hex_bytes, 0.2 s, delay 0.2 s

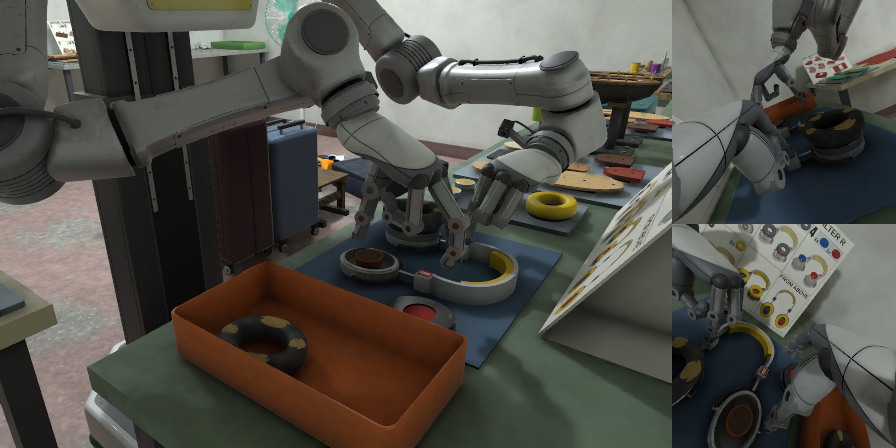R 78 241 513, 1 100 0, 79 -1 -61, 100, tips 9 -7 134, 26 109 136, 7 109 136, -11 44 71. L 179 277 609, -48 86 -18, 52 44 73, 0, tips 23 -48 86, 18 -53 135, 7 -47 81, -11 -44 71. Base. Camera 310, 0 39 92, 100 0 0

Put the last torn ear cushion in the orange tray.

9F56EE7A580080080003C800800800800800800800800800800800800800800800800800800FFF800800800800800800800800800800800800800800800
